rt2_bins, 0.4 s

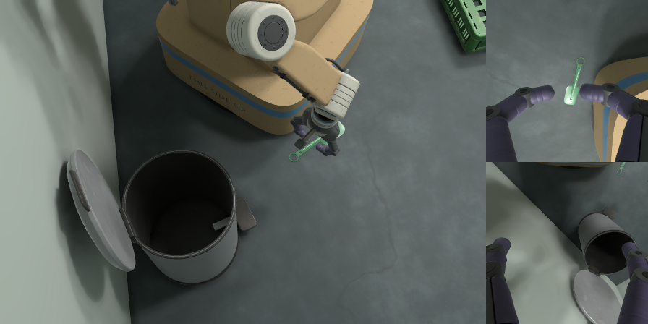R 409 -16 688, 0 0 -100, 0 100 0, 126, tips 0 -74 146, 0 74 147. L 317 345 271, 2 -7 -100, -8 -99 7, 26, tips 0 21 130, 0 -21 131. Camera 835 512 1418, -31 -22 -92, -58 82 0

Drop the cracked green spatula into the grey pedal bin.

0 128 128 128 128 128 128 0 128 128 128 128 128 128 100 118 60 138 162 144 203 128 128 128 128 128 128
